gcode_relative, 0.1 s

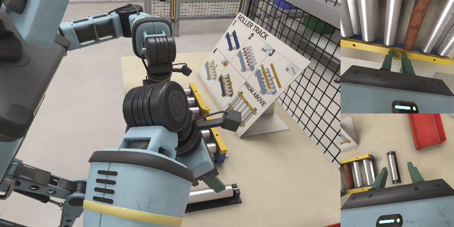R 549 -203 176, 53 6 -85, 10 -99 0, 55. L 462 97 83, -2 0 -100, 7 -100 0, 24. Base. Camera 425 -473 564, 10 76 -65, 99 -10 4

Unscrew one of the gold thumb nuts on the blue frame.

T2 G91 G1 X-0.1 Y-0.4 Z0.1 A0.2 B-0.2 C11.9 S15.4
